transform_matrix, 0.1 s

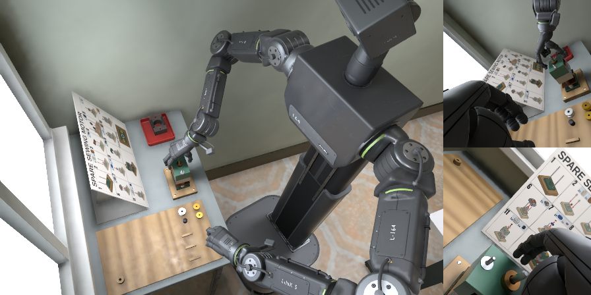R 390 -279 147, 1 0 -100, 98 -19 1, 64, tips 12 1 105, 20 78 105, 5 78 106, -9 33 55, -18 33 50. L 443 63 256, 7 -28 -96, -24 92 -29, 19, tips 13 -23 105, 20 -55 106, 6 -55 105, -8 -34 55, -18 -33 50. Base. Camera 661 303 1220, -34 -44 -83, -85 52 8
right matrix: 0.189 0.982 0.007 0.390 0.982 -0.189 -0.001 -0.279 0.000 0.007 -1.000 0.147; gripper: 0.064; thumb: 0.012 0.001 0.105; index: 0.020 0.078 0.105; middle: 0.005 0.078 0.106; ring: -0.009 0.033 0.055; little: -0.018 0.033 0.050
left matrix: -0.967 -0.242 0.074 0.443 -0.253 0.925 -0.284 0.063 0.000 -0.293 -0.956 0.256; gripper: 0.019; thumb: 0.013 -0.023 0.105; index: 0.020 -0.055 0.106; middle: 0.006 -0.055 0.105; ring: -0.008 -0.034 0.055; little: -0.018 -0.033 0.050
base: 0.000 0.000 0.000

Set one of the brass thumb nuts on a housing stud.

right matrix: 0.188 0.982 0.006 0.390 0.982 -0.188 -0.001 -0.276 0.000 0.007 -1.000 0.181; gripper: 0.059; thumb: 0.012 0.005 0.105; index: 0.020 0.072 0.105; middle: 0.005 0.073 0.106; ring: -0.009 0.033 0.056; little: -0.018 0.033 0.049
left gripper: 0.020; little: -0.018 -0.032 0.050
